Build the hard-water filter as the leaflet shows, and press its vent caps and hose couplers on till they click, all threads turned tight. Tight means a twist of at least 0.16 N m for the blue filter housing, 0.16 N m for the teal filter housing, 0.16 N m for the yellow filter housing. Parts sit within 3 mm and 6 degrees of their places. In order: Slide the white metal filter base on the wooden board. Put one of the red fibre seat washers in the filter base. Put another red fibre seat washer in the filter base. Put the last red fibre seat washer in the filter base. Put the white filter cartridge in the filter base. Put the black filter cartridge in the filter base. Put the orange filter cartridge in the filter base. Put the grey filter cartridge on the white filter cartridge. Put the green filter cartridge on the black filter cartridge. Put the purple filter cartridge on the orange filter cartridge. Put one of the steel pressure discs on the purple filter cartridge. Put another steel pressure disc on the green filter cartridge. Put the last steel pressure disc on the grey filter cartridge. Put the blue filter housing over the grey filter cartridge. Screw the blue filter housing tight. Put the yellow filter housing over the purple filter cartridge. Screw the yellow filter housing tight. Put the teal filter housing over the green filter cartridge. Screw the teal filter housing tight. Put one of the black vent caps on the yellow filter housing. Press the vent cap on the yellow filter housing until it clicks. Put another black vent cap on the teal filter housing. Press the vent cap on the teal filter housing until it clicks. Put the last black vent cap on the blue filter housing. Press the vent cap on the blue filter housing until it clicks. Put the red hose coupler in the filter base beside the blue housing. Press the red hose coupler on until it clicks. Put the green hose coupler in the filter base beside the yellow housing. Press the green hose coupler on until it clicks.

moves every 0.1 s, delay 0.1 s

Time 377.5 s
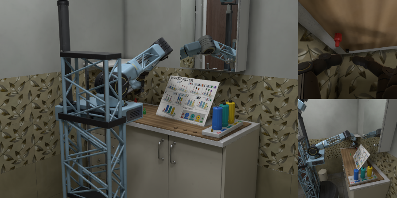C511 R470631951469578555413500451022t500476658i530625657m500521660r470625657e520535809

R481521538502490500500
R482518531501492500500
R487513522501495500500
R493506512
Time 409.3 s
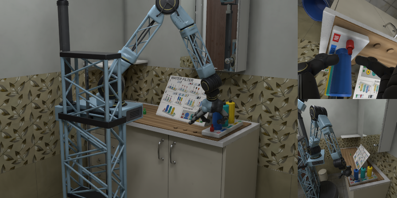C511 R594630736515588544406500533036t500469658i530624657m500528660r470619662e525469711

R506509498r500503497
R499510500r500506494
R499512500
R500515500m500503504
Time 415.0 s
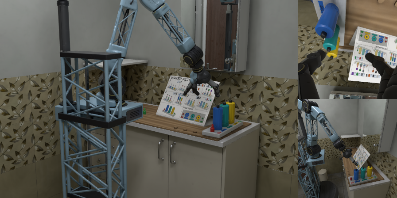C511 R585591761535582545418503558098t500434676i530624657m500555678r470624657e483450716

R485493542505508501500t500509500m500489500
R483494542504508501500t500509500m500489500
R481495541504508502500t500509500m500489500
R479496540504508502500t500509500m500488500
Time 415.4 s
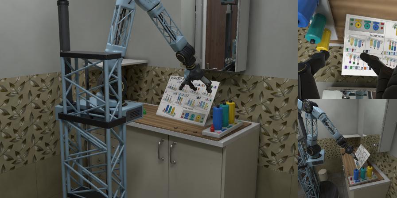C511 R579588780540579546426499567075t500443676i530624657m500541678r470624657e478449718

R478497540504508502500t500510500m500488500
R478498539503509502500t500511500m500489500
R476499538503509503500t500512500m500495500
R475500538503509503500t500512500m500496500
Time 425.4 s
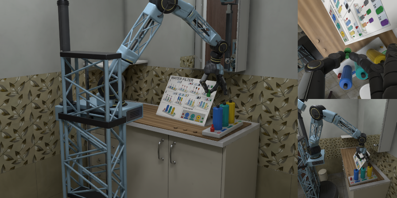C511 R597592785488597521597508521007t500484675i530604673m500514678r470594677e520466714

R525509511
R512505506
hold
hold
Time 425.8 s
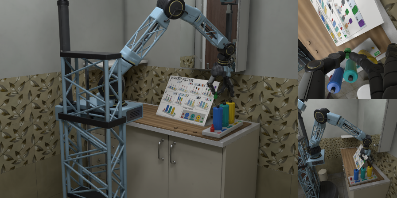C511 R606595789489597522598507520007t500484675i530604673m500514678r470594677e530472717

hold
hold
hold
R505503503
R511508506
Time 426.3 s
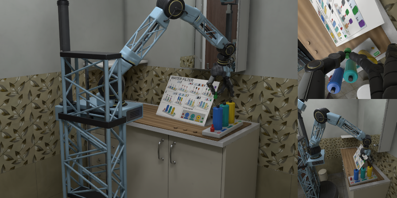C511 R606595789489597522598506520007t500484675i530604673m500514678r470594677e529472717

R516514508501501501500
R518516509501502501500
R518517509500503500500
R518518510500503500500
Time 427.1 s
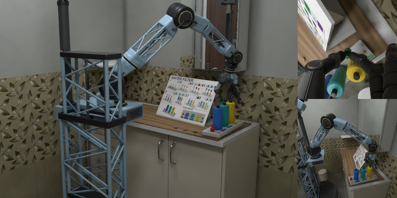C511 R620608796489596524599509512007t500484675i530604673m500514678r470594677e543485723

R518514505499512500500
R516511503499514500500
R512509502499514501500
R510508500498514501500
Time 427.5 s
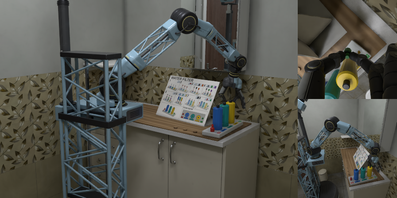C511 R627614798491597524599510495007t500484675i530605673m500514678r470594677e548491728

R508507500498515501500e502504506
R507506500498515501500
R506506498498514501500
R506507498497513502500
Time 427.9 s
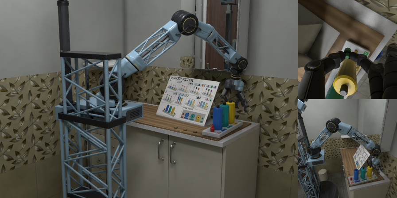C511 R631617798494597524596512473007t500484675i530605672m500514678r470594677e549493731

R505508498497513502500
R506508497497513502500
R506507496496513502500
R507508495496513503500
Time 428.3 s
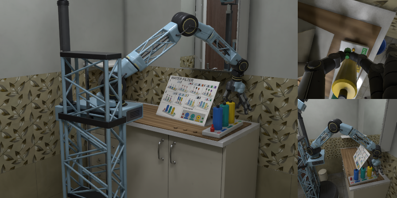C511 R634621797495598521588514455007t500484675i530605672m500514678r470594677e549495735

R506510496497512503500
R506511496497510503500
R504507497498506501500m500484493
R501503500499502500500
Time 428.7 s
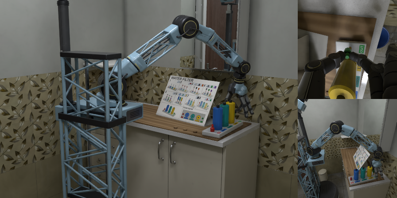C511 R637625795494598517578515439007t500484675i530605672m500514678r470594677e551498739

hold
hold
hold
R500502499
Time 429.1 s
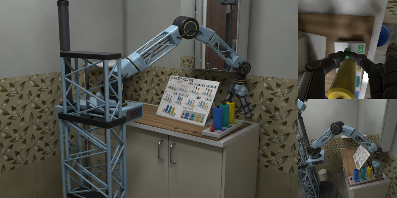C511 R637625795494599516577515438007t500484675i530605672m500514678r470594677e551499740

R500504499
R500505500
R500505500
R499505500
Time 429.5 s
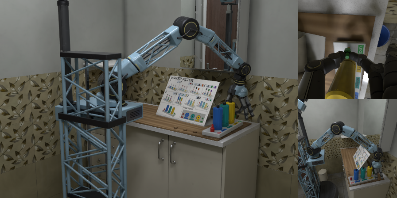C511 R637627795494599516577515438007t500484675i530605672m500514678r470594677e552500740

R499505500
R500504501
R500504501
R500505501
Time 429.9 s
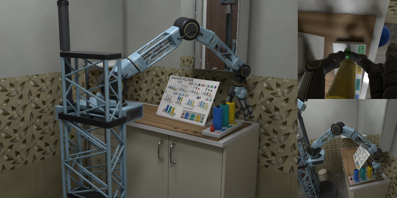C511 R637629795494599516577515438007t500484675i530605672m500514678r470594677e552501740

R499505500
R499503500
hold
hold
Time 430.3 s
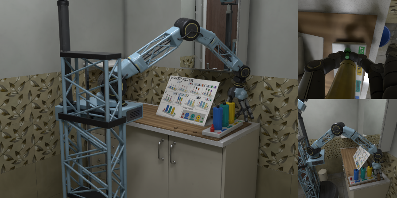C511 R637631795495599516577514438007t500484675i530605672m500514678r470594677e553501740

hold
hold
R499500501
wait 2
R499501501t500505498i500502499m500488495
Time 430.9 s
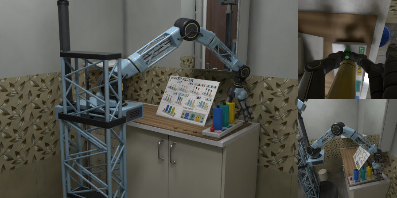C511 R637631795495599516577514438007t500484675i530605672m500514678r470594677e552501741

R499502500t500502499i500501499m500496498
Rt500499500i500499500m500501500
Ri500499500
R500500500t500499500i500498502m500501500
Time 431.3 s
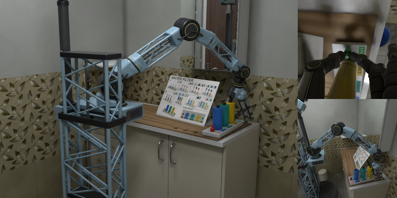C511 R637631795495599516577514438009t500483675i530605672m500515678r470594677e553501741

Rt500499500i500497502
Rt500497500i500499501m500503500r500502499
Rt500492500i500509494m500507500r500511494
Ri500514491m500507500r500518490
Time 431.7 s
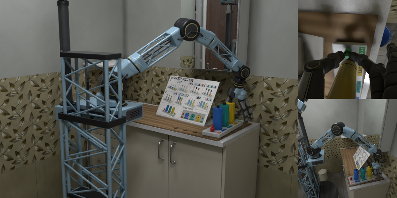C511 R637631795494599516577514438012t500481675i530602674m500517678r470595676e553502741

Rt500495500i500516489r500520488
Ri500511491r500518488
R499497500500499500500i500508493r500512491
R498491501501496499500r500507494
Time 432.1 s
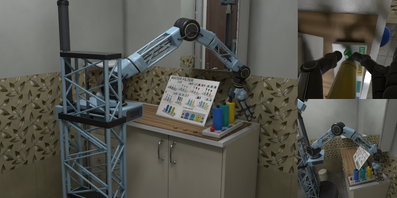C511 R637631795494599516577514438025t500475675i530618663m500523678r470617664e553502741

R496487501501492498500i500507494r500504497
R495486501502489497500
R494488502502487497500
R494491501502487497500
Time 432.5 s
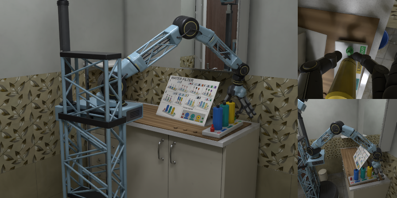C511 R635627795495598517583513446026t500474675i530622659m500523678r470623659e551498739

R493493501502487497500r500501499
R493496502502487497500
R493498502502487497500
R494500502502488497500
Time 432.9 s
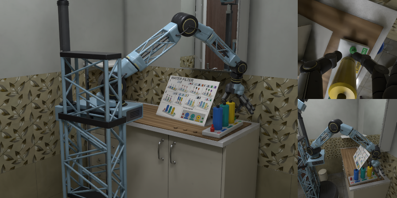C511 R633624796497598519593510464026t500474675i530624657m500523678r470624657e549495735

R496500500501492498500
R497501500501496499500
hold
hold
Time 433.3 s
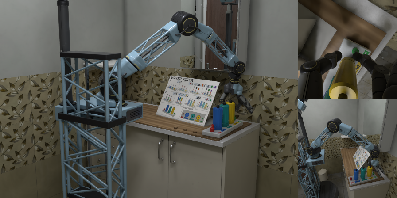C511 R631624797497598520597508476026t500474675i530624657m500523678r470625657e549494733

hold
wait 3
R501499500
hold
hold
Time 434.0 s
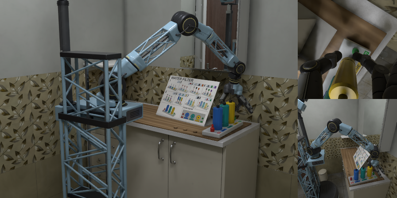C511 R631624797497598521597508476026t500474675i530624657m500523678r470625657e549494733

hold
R499506500
R499511500
R500512500e506507499
R501511500e506507499
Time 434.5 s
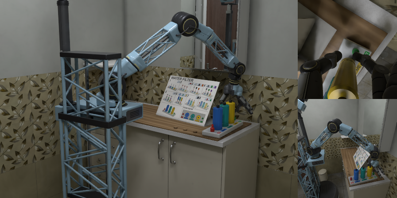C511 R631626796497598521597508476024t500474675i530624657m500522677r470625657e550495733

R500514500m500504502e506508500
R501515500m500508504e506508501
R500517499m500512506e508510501
R500519500m500515507
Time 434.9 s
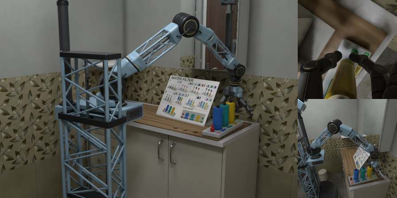C511 R631628796498598521597507476016t500474675i530624657m500513673r470625657e551496733

R499519500m500519509
Rm500522510
Rm500526512
R497516500m500529512
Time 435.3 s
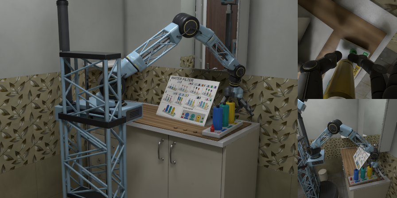C511 R632629796499598521597506476013t500474675i530624657m500511671r470625657e551496733

R497509500m500532513
R496502501m500534512
R497496501m500533510
R499493501m500531508
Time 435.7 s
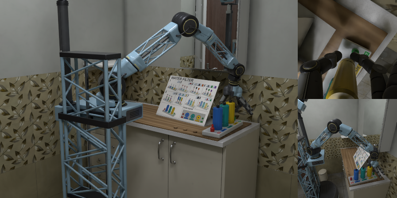C511 R630627796498598520597507476021t500474675i530624657m500519678r470625657e550495733

R502494500m500529505
R503498500500500501500
Rm500505499
Rm500483496
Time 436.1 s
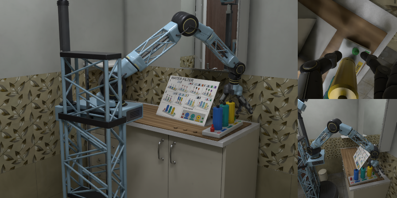C511 R631625796497598520597508476049t500474675i530624657m500547684r470625657e549494733

Rm500479495
Rm500484496
R499497499500499500500t500494501m500498498
R498490499501495500500t500491500m500506499
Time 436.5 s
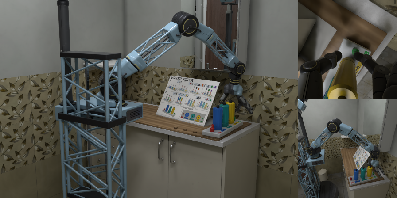C511 R631625797497598520597508476028t500474675i530624657m500526679r470625657e550494733

R496483499502490499500t500488500m500510499
R493478498502485499500t500488500m500511500
R486474498502482499500t500490500m500509500
R479470498502481500500t500494500
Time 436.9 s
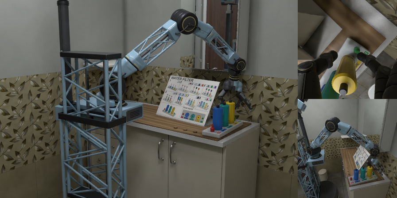C511 R628617796495597522599507493051t500462676i530624657m500537678r470625657e548491729

R474468495502484500500
R471469491501489500500
R471470487500494500500e476474483
R471472483499497501500e474474483
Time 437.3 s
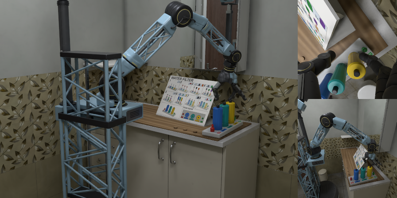C511 R617604793491597522599506513059t500458676i530624657m500540678r470625657e540482723

R471474479e471475486
R471477477499501501500e469475487
R471478474
R472479473499502501500
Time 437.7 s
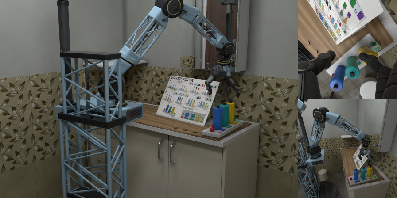C511 R605594784491597521599506514059t500458676i530624657m500540678r470625657e528471716

R475482476
R480486482498501501500
R488491488
R495496494
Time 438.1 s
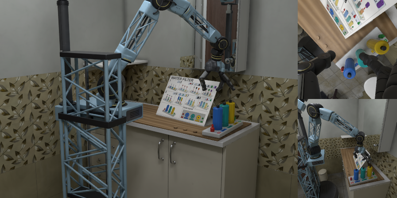C511 R595587775492598520599506512059t500458676i530624657m500540678r470625657e514462712

R499499498500500501500
hold
hold
hold
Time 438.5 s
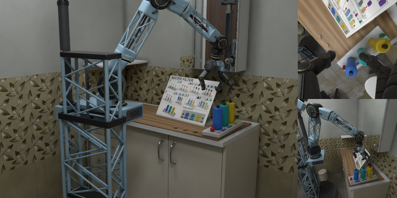C511 R594586774491598520599507512059t500458676i530624657m500540678r470625657e513461712

hold
hold
hold
hold
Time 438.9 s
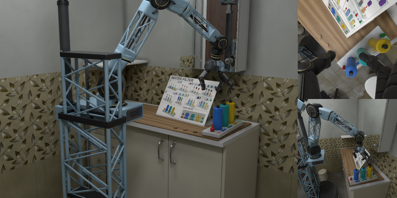C511 R594586774491598520599507512059t500458676i530624657m500540678r470625657e513461712

hold
hold
hold
hold
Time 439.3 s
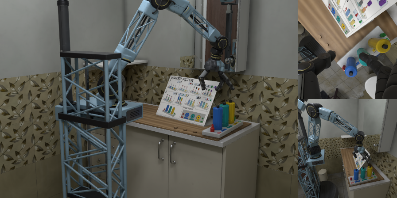C511 R594586774491598520599507512059t500458676i530624657m500540678r470625657e513461712

done
